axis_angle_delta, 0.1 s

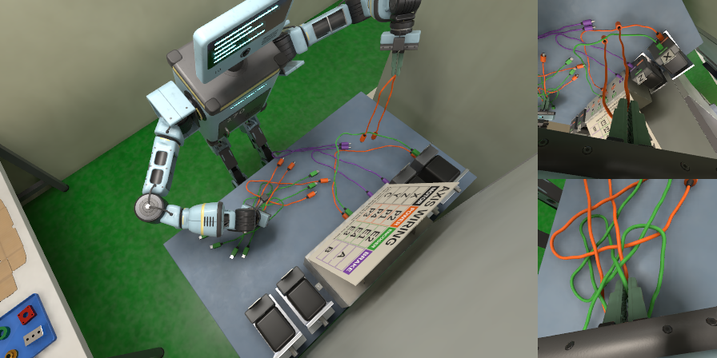R 434 -203 53, -20 43 -88, 91 41 0, 5. L 474 393 433, 41 -26 -88, 83 50 24, 3. Base. Camera 807 -381 1198, -37 23 -90, 64 76 -7

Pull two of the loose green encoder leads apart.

right position: 0.0 0.0 0.0; rotation: 0.75 0.53 -0.39 0.1; gripper: 0.0
left position: 0.0 0.0 0.1; rotation: -0.78 -0.62 0.04 0.1; gripper: 0.0
base: 0.0 0.0 0.0
